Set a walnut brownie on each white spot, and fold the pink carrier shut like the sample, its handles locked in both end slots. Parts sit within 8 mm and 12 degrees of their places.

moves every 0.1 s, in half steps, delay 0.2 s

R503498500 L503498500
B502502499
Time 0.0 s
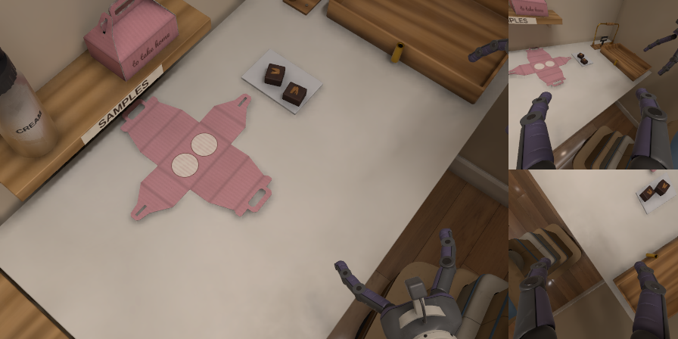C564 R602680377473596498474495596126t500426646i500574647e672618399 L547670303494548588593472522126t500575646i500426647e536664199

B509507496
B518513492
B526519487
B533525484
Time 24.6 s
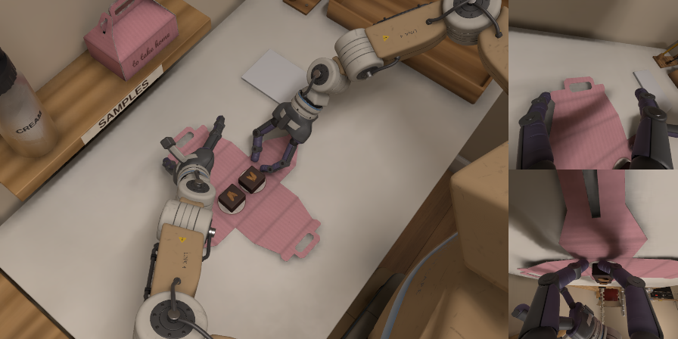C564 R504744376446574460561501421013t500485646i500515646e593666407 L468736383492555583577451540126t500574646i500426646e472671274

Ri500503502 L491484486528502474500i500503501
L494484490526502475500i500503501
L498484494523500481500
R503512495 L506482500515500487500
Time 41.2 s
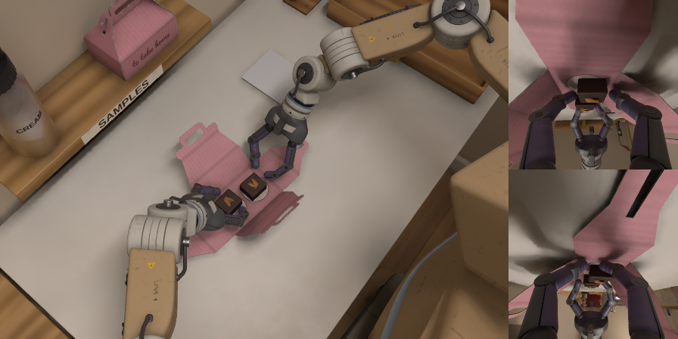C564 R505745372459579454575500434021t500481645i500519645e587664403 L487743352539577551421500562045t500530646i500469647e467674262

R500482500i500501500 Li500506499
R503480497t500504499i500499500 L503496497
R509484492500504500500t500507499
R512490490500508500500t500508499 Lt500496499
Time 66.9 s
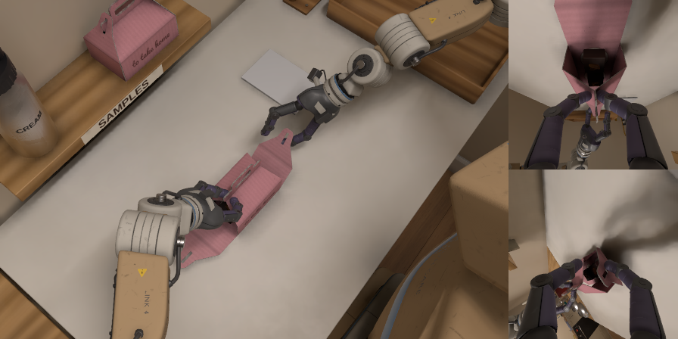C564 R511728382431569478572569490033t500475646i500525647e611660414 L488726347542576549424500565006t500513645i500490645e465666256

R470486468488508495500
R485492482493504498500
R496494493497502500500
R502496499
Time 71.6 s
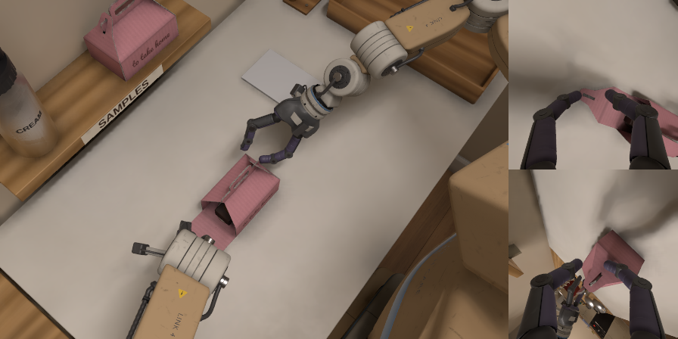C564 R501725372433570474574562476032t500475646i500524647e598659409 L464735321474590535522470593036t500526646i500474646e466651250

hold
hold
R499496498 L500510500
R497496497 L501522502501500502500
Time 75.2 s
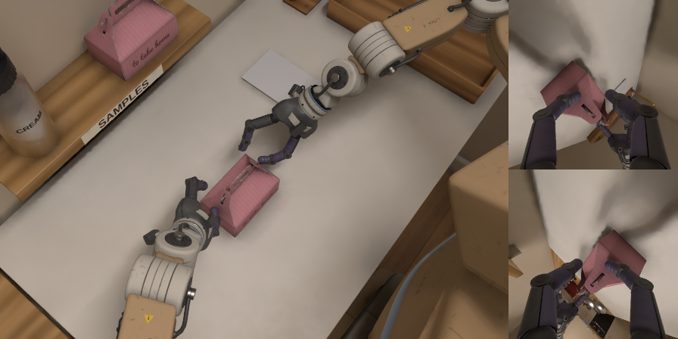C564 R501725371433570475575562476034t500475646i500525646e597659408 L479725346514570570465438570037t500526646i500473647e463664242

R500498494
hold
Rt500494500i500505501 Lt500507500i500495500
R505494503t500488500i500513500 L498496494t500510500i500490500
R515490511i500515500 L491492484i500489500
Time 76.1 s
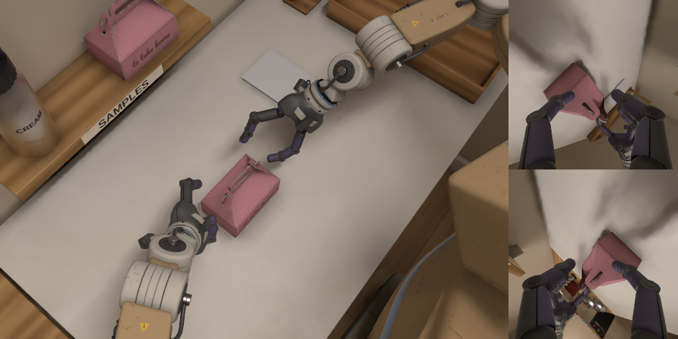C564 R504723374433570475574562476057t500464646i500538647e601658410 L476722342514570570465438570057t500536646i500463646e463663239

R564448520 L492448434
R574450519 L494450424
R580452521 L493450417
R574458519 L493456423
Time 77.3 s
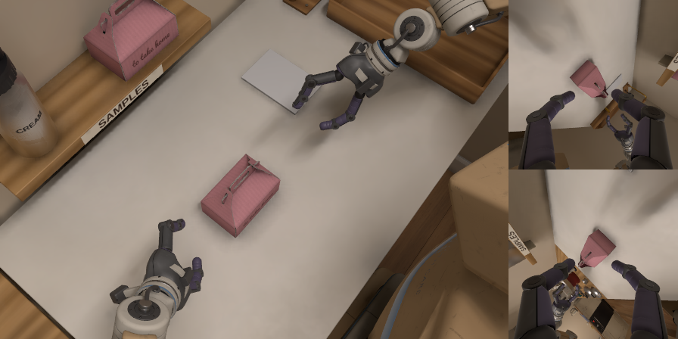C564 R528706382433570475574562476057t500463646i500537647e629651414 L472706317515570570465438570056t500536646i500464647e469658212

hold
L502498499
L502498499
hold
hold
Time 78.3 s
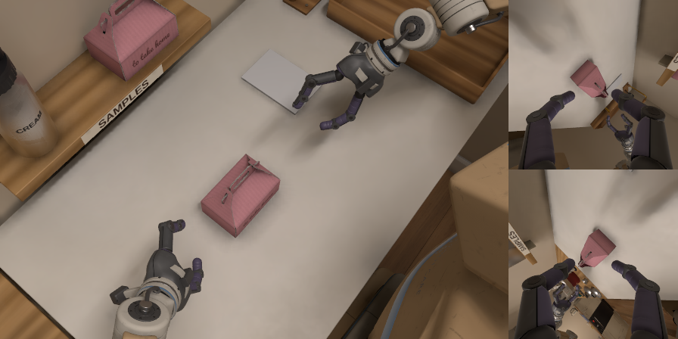C564 R528706382433570475574562476057t500463646i500537647e629651414 L472705317515570570465438570056t500536646i500464647e469658212

done
